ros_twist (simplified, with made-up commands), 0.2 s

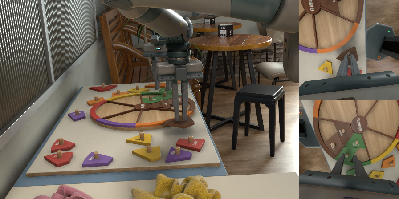R 558 -206 832, 1 1 -100, 99 -15 1, 35. L 424 90 822, 0 0 -100, -94 -35 0, 11. Base. Camera 192 1117 1198, 29 -91 -29, -96 -29 -6

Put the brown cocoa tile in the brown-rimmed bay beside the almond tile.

right_twist: {linear: {x: 0.171, y: -0.084, z: 0.043}, angular: {x: 0.17, y: -0.07, z: -0.85}}
right_gripper: {position: 0.035}
left_twist: {linear: {x: 0.020, y: -0.100, z: 0.085}, angular: {x: -0.02, y: 0.01, z: -1.29}}
left_gripper: {position: 0.000}
cmd_vel: {linear: {x: 0.000, y: 0.000}, angular: {z: 0.00}}
